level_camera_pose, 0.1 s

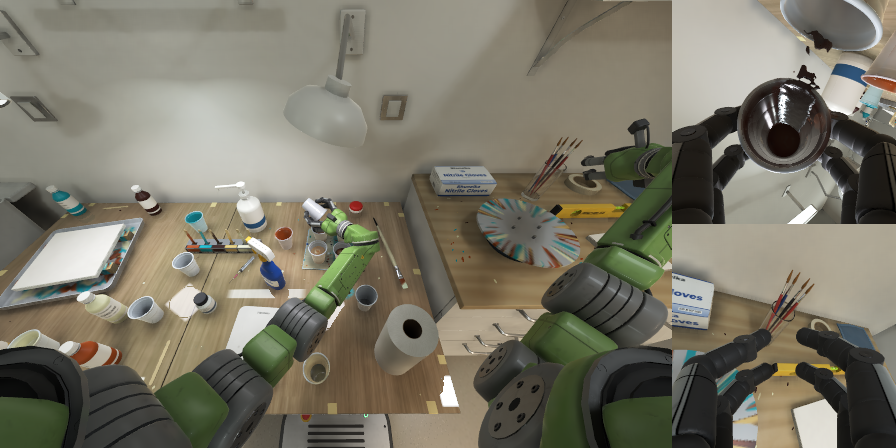R 699 333 513, 36 50 79, 88 -47 -10, 22, tips 18 -19 146, 18 19 146, -18 19 146, -18 -19 146. L -78 583 589, -66 18 73, -64 36 -67, 46, tips 18 31 146, 18 -31 147, -18 -28 146, -18 28 147. Base. Head 0 48. Camera 755, 0 74 67, 100 0 0
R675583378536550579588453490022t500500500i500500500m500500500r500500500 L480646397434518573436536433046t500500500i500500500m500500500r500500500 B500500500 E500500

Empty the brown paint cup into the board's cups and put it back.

R675583378536550579588453490021 L481645397433514573434535433031t500495499i500509499m500505499r500495499
